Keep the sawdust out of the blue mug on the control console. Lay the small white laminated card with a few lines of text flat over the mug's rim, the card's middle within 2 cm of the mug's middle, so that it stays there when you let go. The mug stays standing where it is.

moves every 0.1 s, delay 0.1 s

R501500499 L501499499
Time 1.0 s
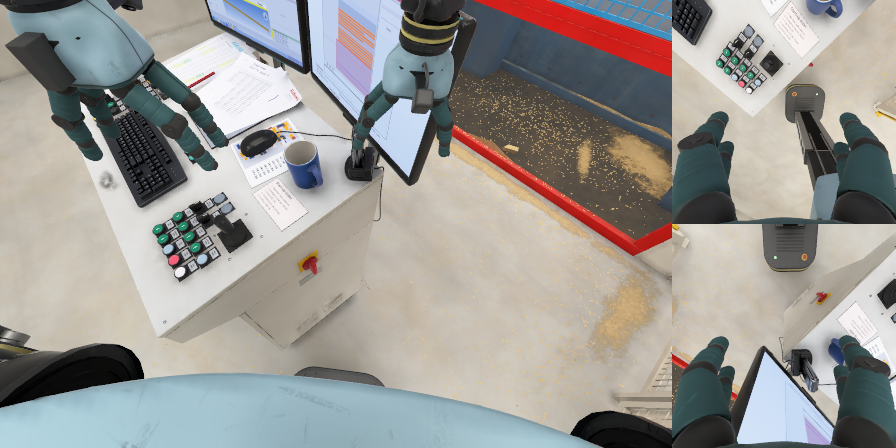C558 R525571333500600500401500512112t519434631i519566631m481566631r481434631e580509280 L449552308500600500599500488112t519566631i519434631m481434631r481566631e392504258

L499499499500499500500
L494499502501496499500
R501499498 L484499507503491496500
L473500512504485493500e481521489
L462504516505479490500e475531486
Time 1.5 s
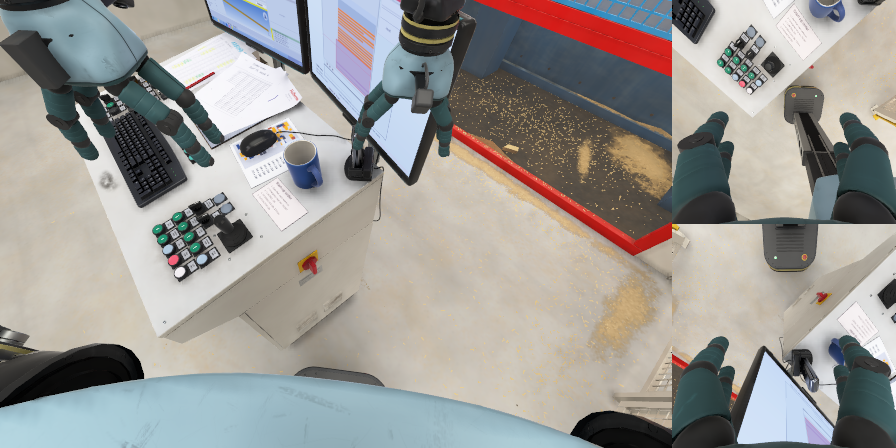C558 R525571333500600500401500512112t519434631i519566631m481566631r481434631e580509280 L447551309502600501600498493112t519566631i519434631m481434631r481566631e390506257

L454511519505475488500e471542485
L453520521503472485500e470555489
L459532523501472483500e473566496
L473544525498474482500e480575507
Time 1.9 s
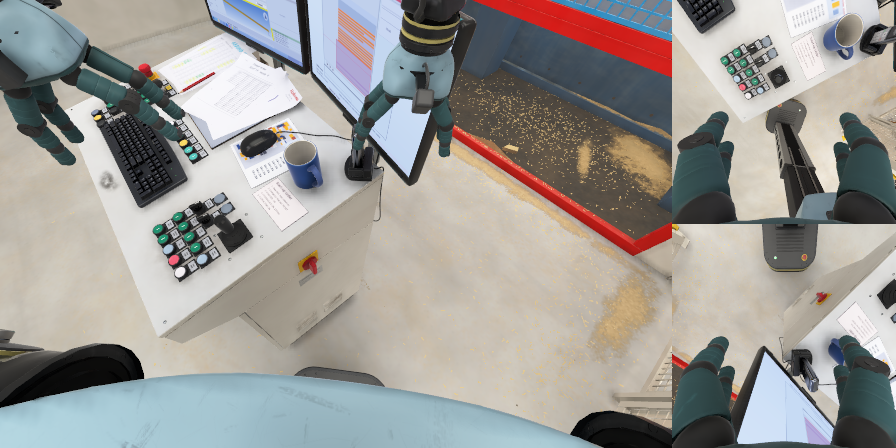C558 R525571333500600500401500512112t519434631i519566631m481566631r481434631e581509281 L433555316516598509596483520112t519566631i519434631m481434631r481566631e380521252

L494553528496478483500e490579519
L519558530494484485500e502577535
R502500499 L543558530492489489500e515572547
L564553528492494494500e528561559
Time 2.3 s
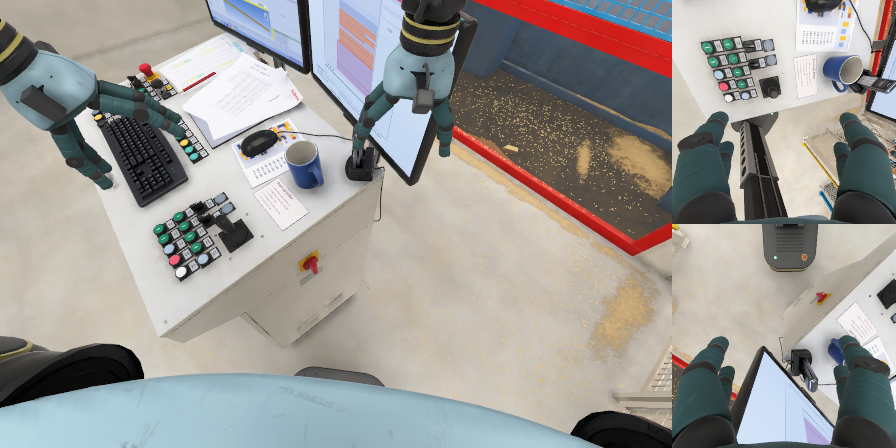C558 R525571333500600500401500512112t519434631i519566631m481566631r481434631e581509281 L428569325532594512583466544112t519566631i519434631m481434631r481566631e376548257

L574547523493497502500e537546563
L572542517494496509500e540528559
L563536510496495514500e540515552
L551529506498494517500e537506544
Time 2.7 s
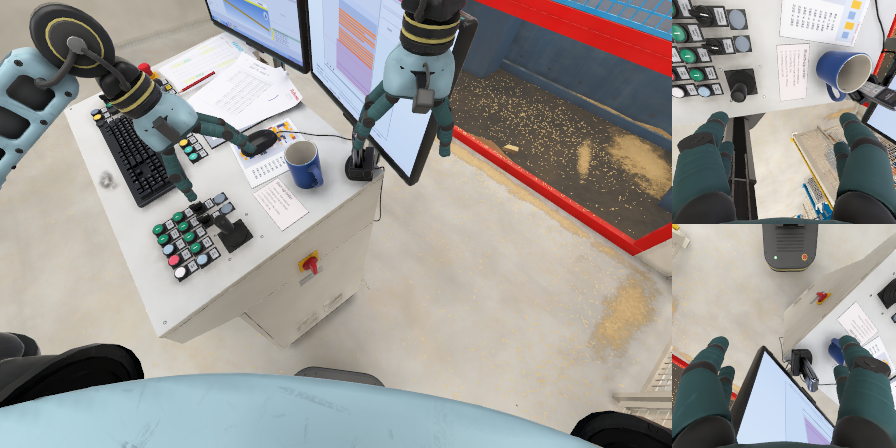C558 R525571333500600500401500512112t519434631i519566631m481566631r481434631e581509280 L450589335535593504577468555112t519566631i519434631m481434631r481566631e386565277

L540522504501494517500e534500537
L531516503503495515500e529498529
L522511502504497511500e521496520
L513506500503498507500
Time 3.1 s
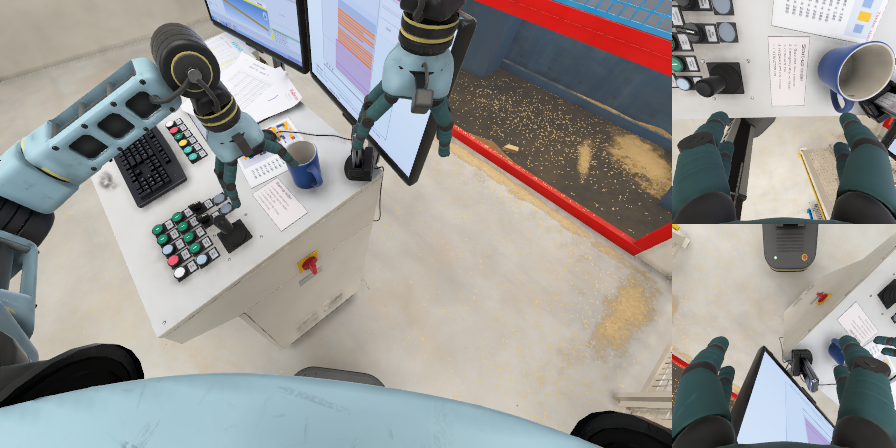C558 R525571333500600500401500512112t519434631i519566631m481566631r481434631e580509280 L464598337518598504578483560112t519566631i519434631m481434631r481566631e398566291

L506502499
hold
hold
hold
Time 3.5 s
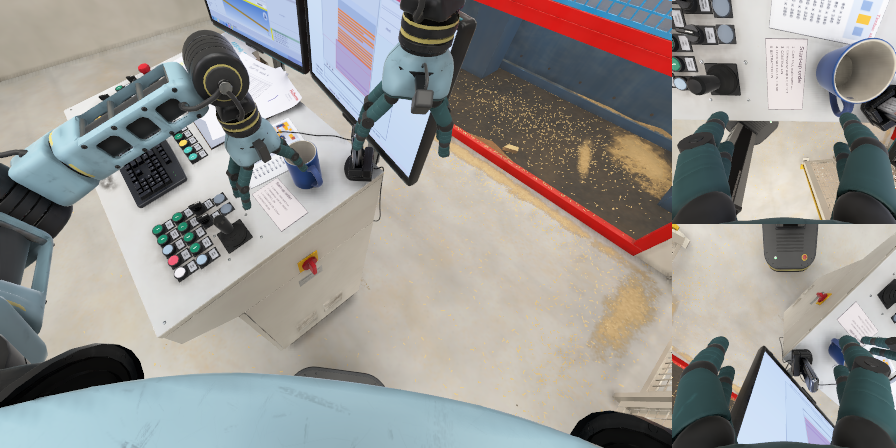C558 R525571333500600500401500512112t519434631i519566631m481566631r481434631e580509280 L468600338510599507578488562112t519566631i519434631m481434631r481566631e401566294

hold
hold
L501499498
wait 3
L501506499t500493500i500507500m500507500r500493500
L502513499t500488500i500512500m500512500r500488500
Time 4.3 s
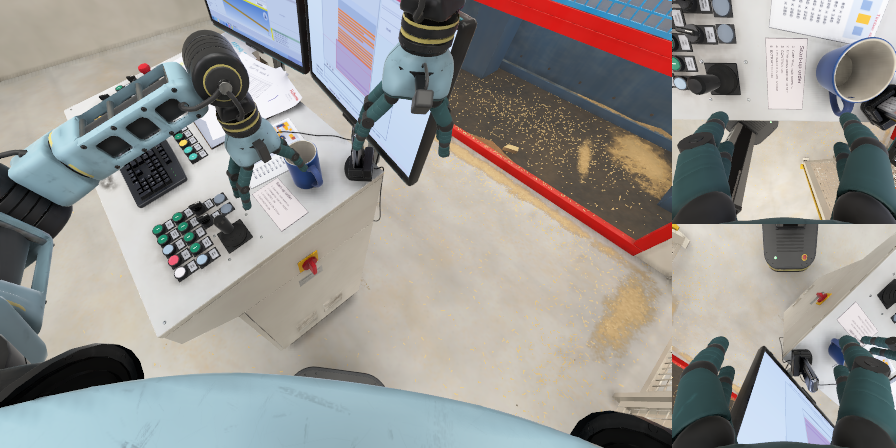C558 R525571333500600500401500512112t519434631i519566631m481566631r481434631e580509280 L468600338510599507578488562112t519566631i519434631m481434631r481566631e401566294

L503521500t500488500i500512500m500512500r500488500
L503525500t500489500i500511500m500511500r500489500
L503529501t500489500i500511500m500511500r500489500
L503530501501500500500t500496500i500502500m500502500r500498500
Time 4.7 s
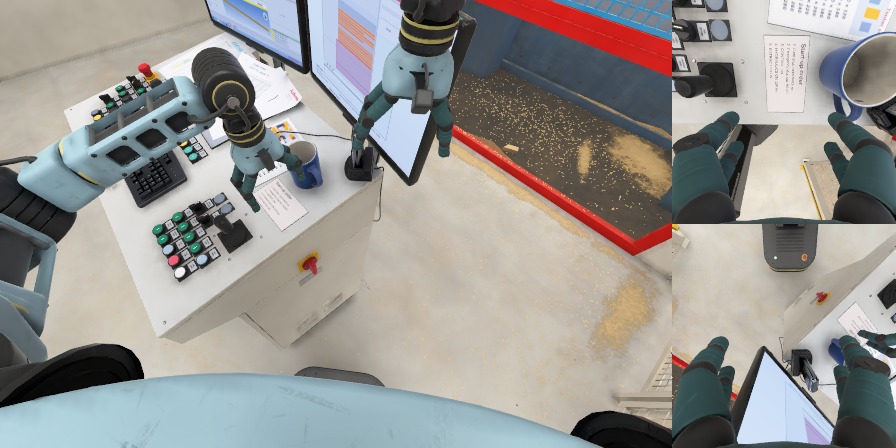C558 R525571333500600500401500512112t519434631i519566631m481566631r481434631e580509280 L469606338510599507578488562090t519552631i519447631m481447631r481553631e401568293

L503531501t500489500i500518500m500518500r500482500
L503530501t500496500i500504500m500504500r500496500
L503528500i500503499m500503499r500497499
L503525500i500498499m500498499r500502499
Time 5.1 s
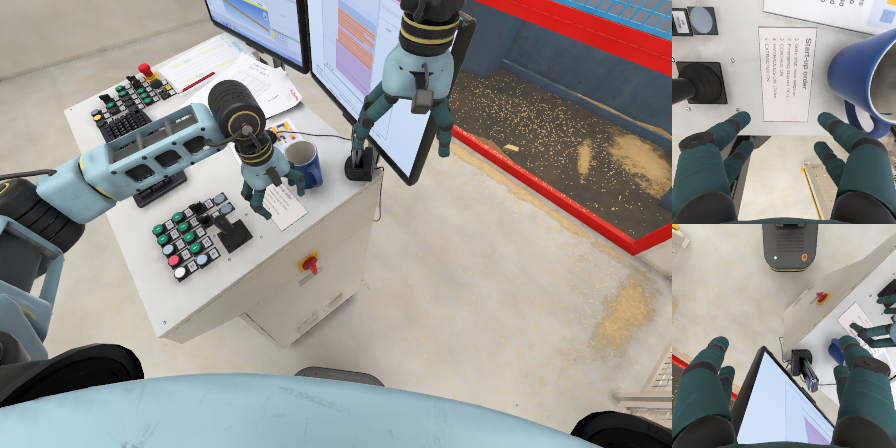C558 R525571333500600500401500512112t519434631i519566631m481566631r481434631e580509280 L470616339510599507578488562070t519543631i519457632m481457632r481543632e402572292

L502521500
L502518500
L502514500
L502512500
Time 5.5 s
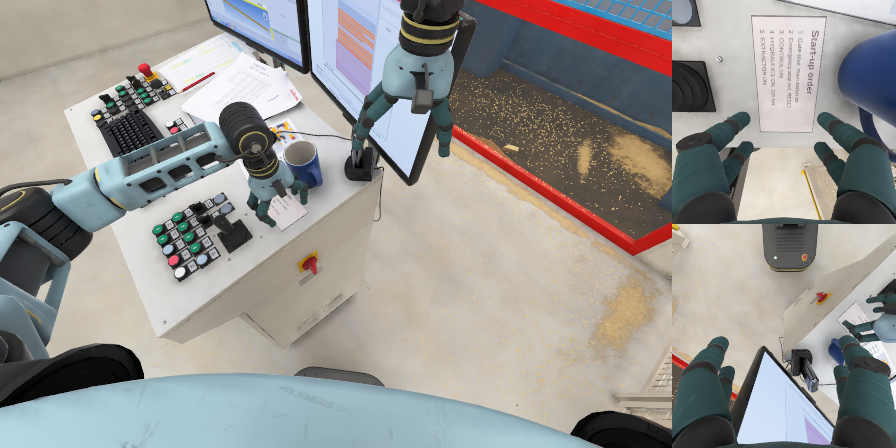C558 R525571333500600500401500512112t519434631i519566631m481566631r481434631e580509280 L471625340510599507578488561069t519542631i519457631m481457631r481543631e403575291

L501509500
L501506499
L501503499
hold
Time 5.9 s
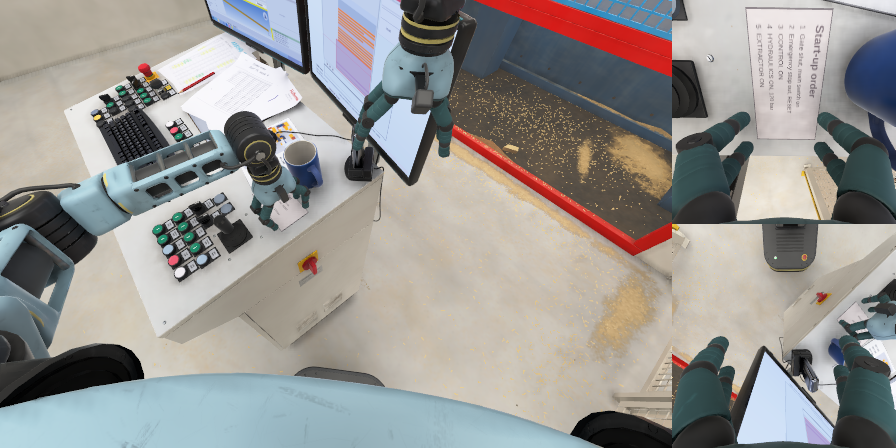C558 R525571333500600500401500512112t519434631i519566631m481566631r481434631e580509280 L471629340510599507578488561069t519542631i519457631m481457631r481543631e403576291

L500500499
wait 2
L501502499
L501505499501500501500
L502508500
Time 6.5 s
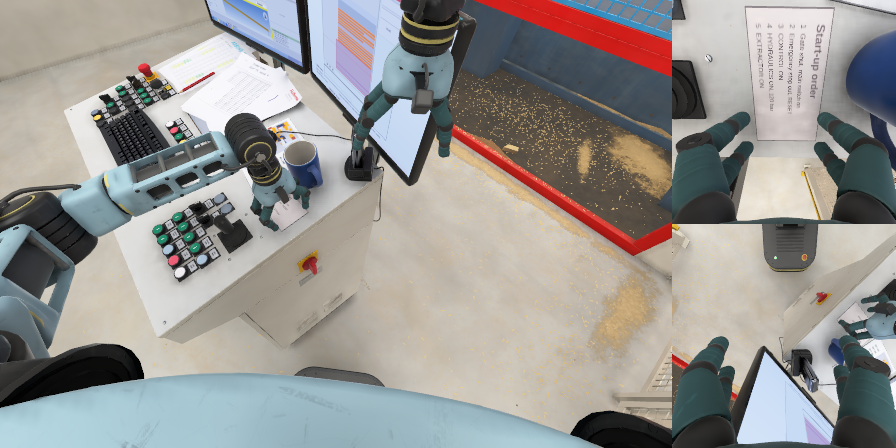C558 R525571333500600500401500512112t519434631i519566631m481566631r481434631e580509280 L471630340510599507578488561069t519542631i519457631m481457631r481543631e403576291

L502508500
L502509500
L501508499
L501506499
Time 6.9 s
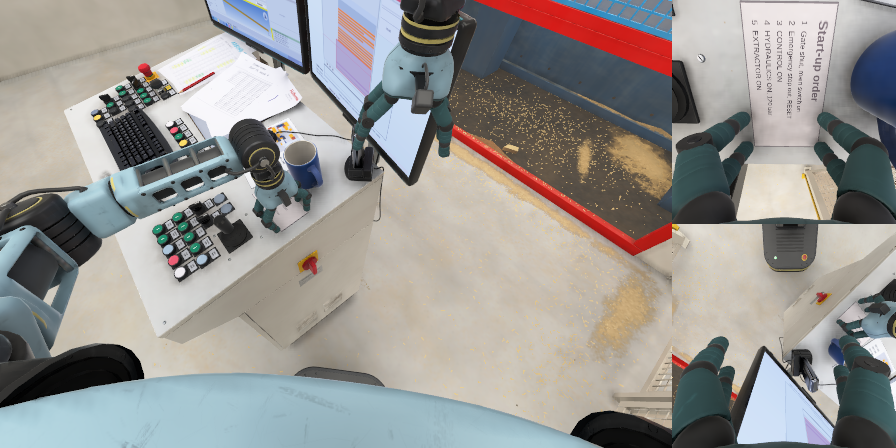C558 R525571333500600500401500512112t519434631i519566631m481566631r481434631e580509280 L471633340509599508578488561069t519542631i519457631m481457631r481543631e404577291

Lt500501500
hold
hold
Lt500488500i500512500m500513500r500487500
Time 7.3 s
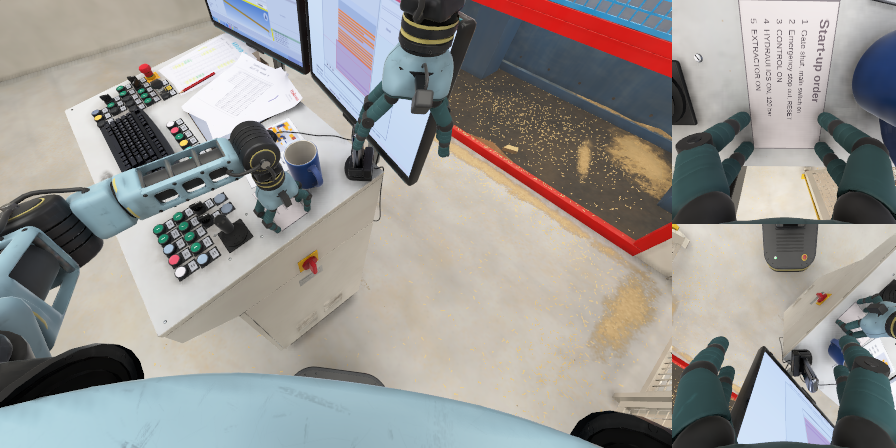C558 R525571333500600500401500512112t519434631i519566631m481566631r481434631e580509281 L472633341510599509578487561069t519543631i519457631m481457631r481543631e404577292

hold
Lt500488500i500512500
Lt500499500i500502500m500503500r500498500
Lt500496499i500508499m500508499r500493499
Lt500495499i500510499m500509499r500491499
Li500509499
hold
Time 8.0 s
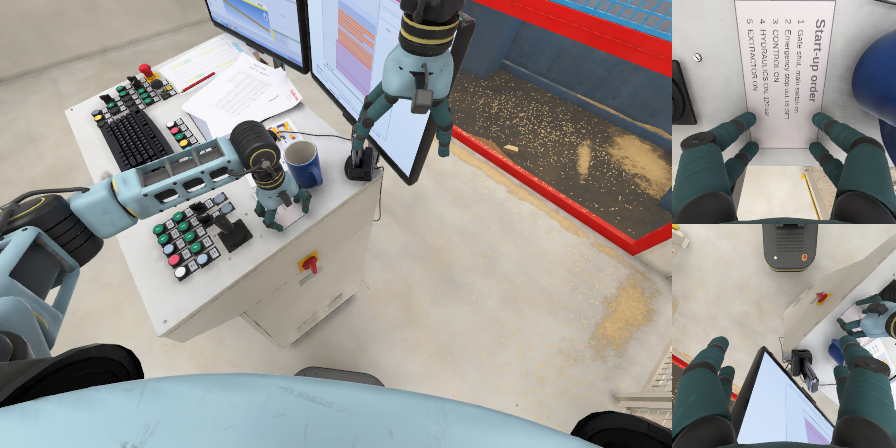C558 R525571333500600500401500512112t519434631i519566631m481566631r481434631e580509281 L472633341510599508578487561057t519537631i519463631m481463630r481537631e404577292

hold
L499498498
L498491497
L496480496
L495469494
L494458493
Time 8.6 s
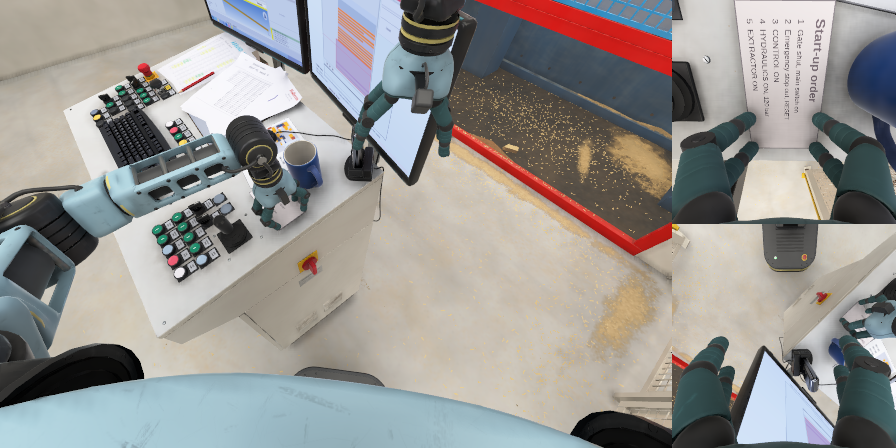C558 R525571333500600499401500512112t519434631i519566631m481566631r481434631e580509280 L471629340509599508578488561057t519537631i519463631m481463630r481537631e403576290

L495451494
L500447498
L506448506
L518457518
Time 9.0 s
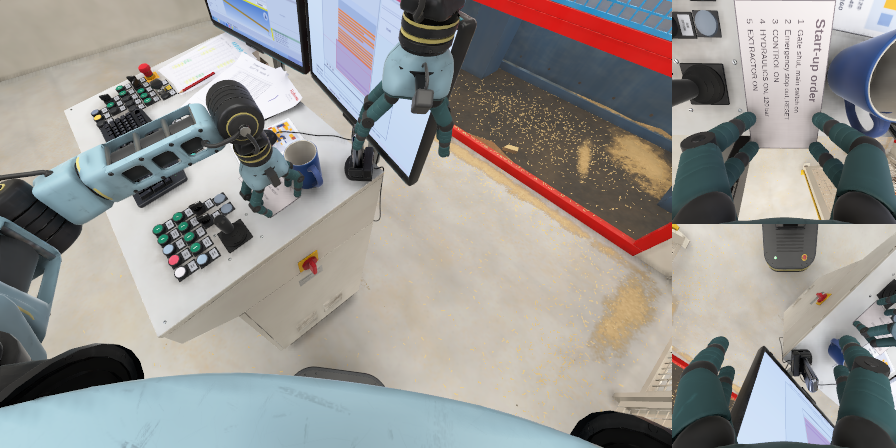C558 R525571333500600500401500512112t519434631i519566631m481566631r481434631e581509280 L469613339509599509578487561057t519537631i519463631m481463630r481537631e401571292

L528469528
L535482533
L535492533
L530501528
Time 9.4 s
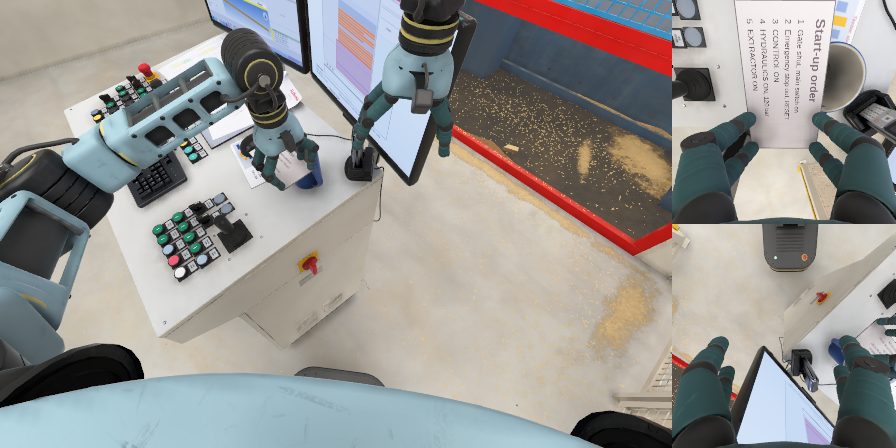C558 R525571333500600500401500512112t519434631i519566631m481566631r481434631e580509280 L478603348509599507578488561057t519537631i519463631m481463630r481537631e411567300

L524507522
L515510514
L508511507
L504508502
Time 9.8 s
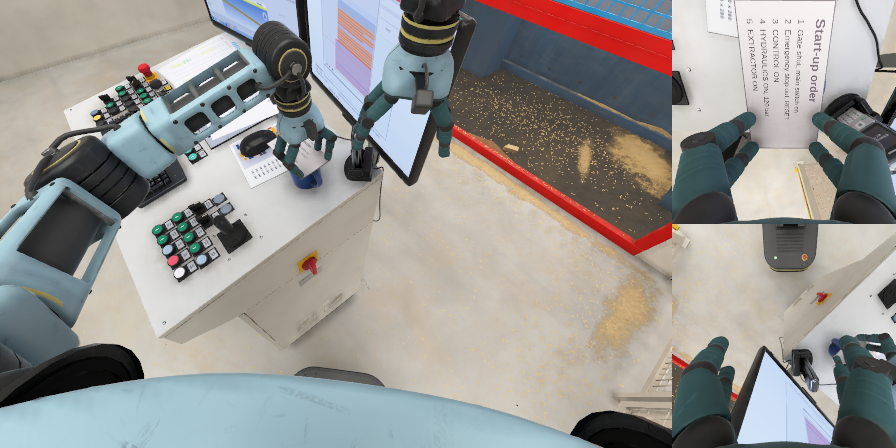C558 R525571333500600500401500512112t519434631i519566631m481566631r481434631e580509280 L486604356509599507578489561057t519537631i519463631m481463630r481537631e422566305

L501504500
hold
hold
L500499499t500495500m500509500
L500497499t500500501i500503501m500503501r500497501
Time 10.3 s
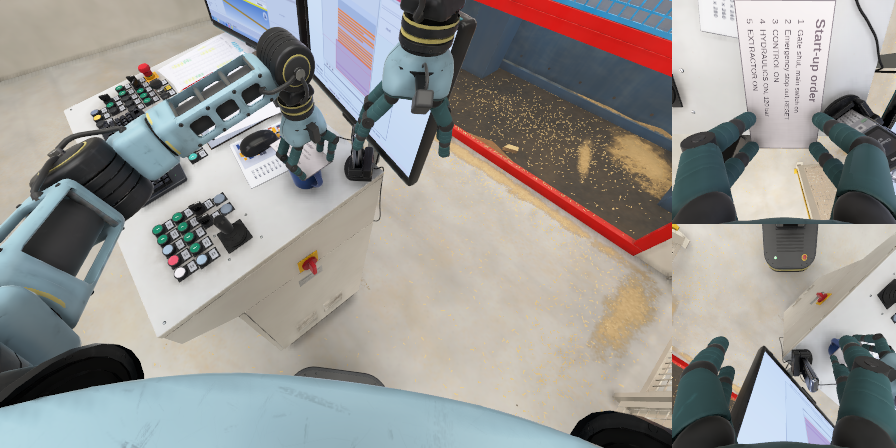C558 R525571333500600500401500512112t519434631i519566631m481566631r481434631e580509280 L487606357509599508578488561057t519537631i519463631m481463630r481537631e423567305

L499493498t500509501i500492501m500492501r500508501
L498486497t500515500i500485500m500484500r500515500
L496477496t500514500i500484500r500515500
L494467495
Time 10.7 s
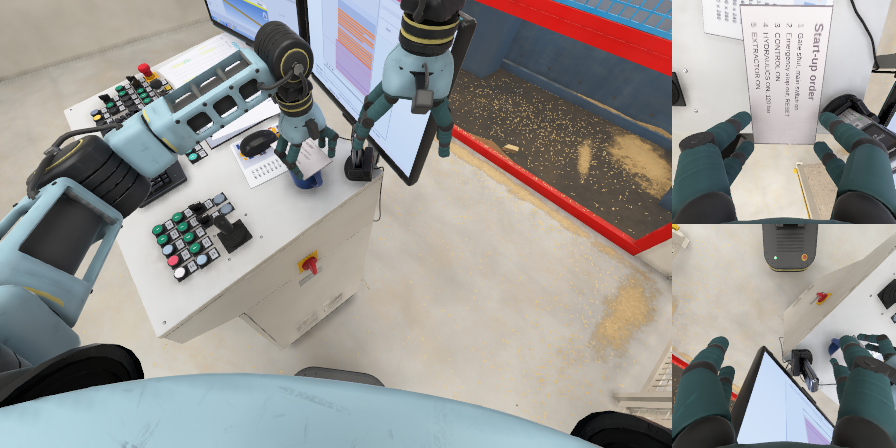C558 R525571333500600500401500512112t519434631i519566631m481566631r481434631e580509280 L486604356509599508578488561077t519548632i519455632m481454632r481546632e423566305

L489457493
L484451491m500498500e487471501
L480451490e481466498
L477456489e480468496
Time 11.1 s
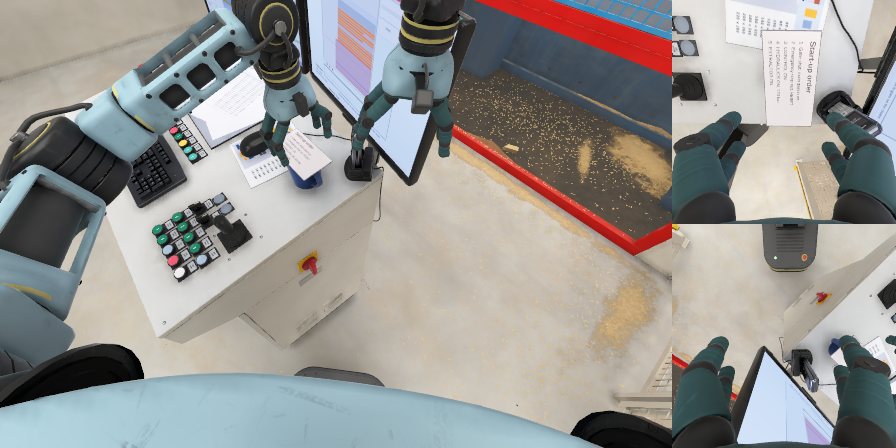C558 R525571333500600500401500512112t519434631i519566631m481566631r481434631e580509280 L482589354509599509578487561089t519552632i519447632m481448631r481552631e420560305

L479466490e483475495
L482475492e485478495
L489485494
hold
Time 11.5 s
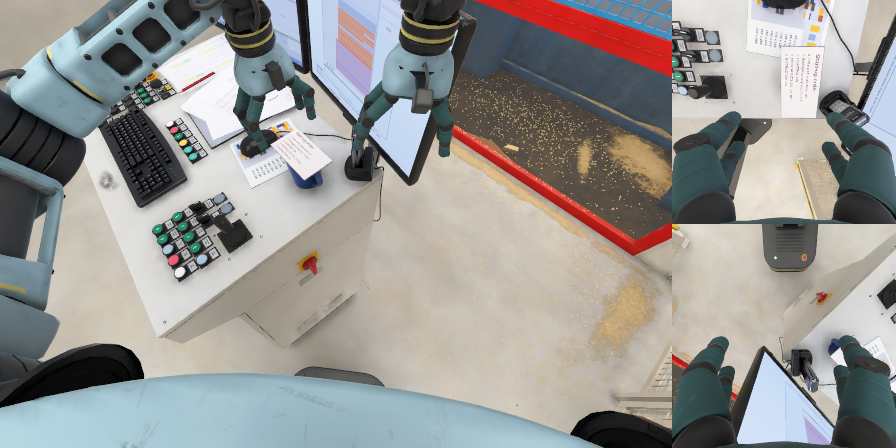C558 R525571333500600500401500512112t519434631i519566631m481566631r481434631e580509280 L475577352509599509578487561089t519553632i519447632m481447631r481552631e413550304

hold
hold
hold
hold
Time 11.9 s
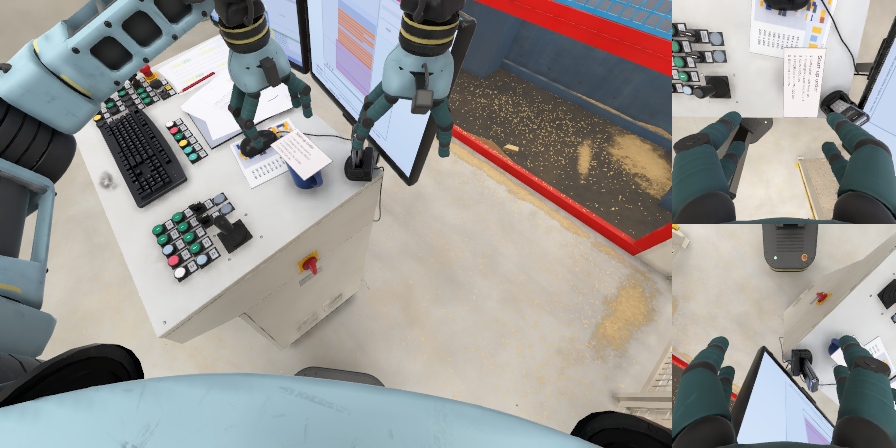C558 R525571333500600500401500512112t519434631i519566631m481566631r481434631e580509280 L474577351509599508578488561089t519553632i519447632m481447631r481552631e412548303

hold
hold
hold
hold
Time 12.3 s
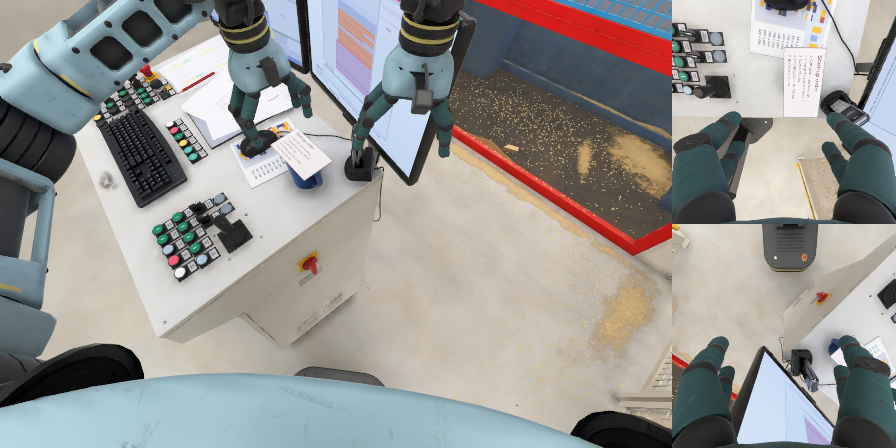C558 R525571333500600500401500512112t519434631i519566631m481566631r481434631e580509280 L474577351509599508578488561089t519553632i519447632m481447631r481552631e412548303

hold
hold
hold
hold
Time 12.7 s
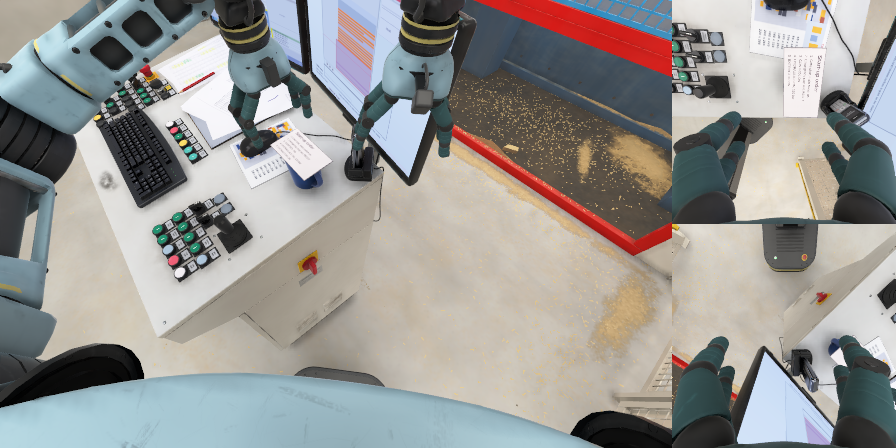C558 R525571333500600500401500512112t519434631i519566631m481566631r481434631e580509280 L474577351509599508578488561089t519553632i519447632m481447631r481552631e412548303

done
